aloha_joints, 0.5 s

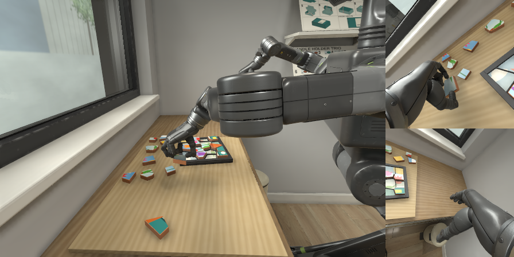R joints 128 80 -101 131 -104 88 -116, 393 -336 255, -1 0 -100, 97 -26 -1, 96, tips 15 -12 123, 21 106 124, 4 106 125, -13 107 122, -28 104 102. L joints 93 41 -99 107 49 -80 92, 532 181 84, 0 0 -100, -94 -34 0, 23, tips 17 -20 107, 17 -72 108, 6 -44 67, -10 -40 59, -21 -39 54. Torso joints 259. Base. Camera 254 754 395, 35 -88 -31, -93 -36 -3
[1.623, 0.721, -1.731, 1.868, 0.854, -1.402, 1.611, 0.24, 0.017, -0.020, 0.107, 0.017, -0.072, 0.108, 0.006, -0.044, 0.067, -0.010, -0.040, 0.059, -0.021, -0.039, 0.054, 2.231, 1.399, -1.759, 2.281, -1.818, 1.531, -2.026, 1.00, 0.015, -0.012, 0.123, 0.021, 0.106, 0.124, 0.004, 0.106, 0.125, -0.013, 0.107, 0.122, -0.028, 0.104, 0.102, 0.259, 0.000, 0.000, 0.000]

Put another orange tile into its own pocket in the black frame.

[1.643, 0.732, -1.759, 1.945, 0.941, -1.008, 1.060, 0.08, 0.017, -0.025, 0.105, 0.018, -0.066, 0.106, 0.006, -0.044, 0.063, -0.010, -0.041, 0.057, -0.021, -0.041, 0.051, 2.233, 1.399, -1.758, 2.280, -1.817, 1.532, -2.026, 1.00, 0.015, -0.012, 0.123, 0.021, 0.106, 0.124, 0.004, 0.106, 0.125, -0.013, 0.107, 0.122, -0.028, 0.104, 0.102, 0.259, 0.000, 0.000, 0.000]
